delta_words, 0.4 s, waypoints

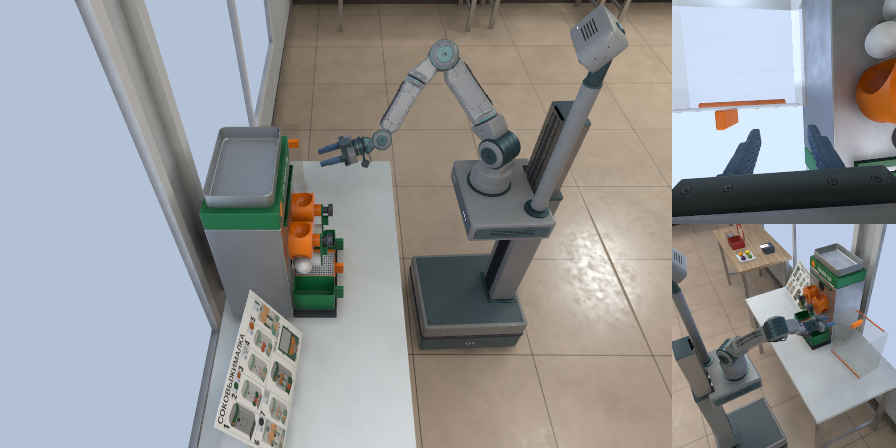R -62 1180 1342, -96 24 -13, 15 4 -99, 55. Base. Camera 1547, -1 76 65, 100 1 0

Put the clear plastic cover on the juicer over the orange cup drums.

R left 88 up 31 away 98 cw 4 tipright 16 B500500500
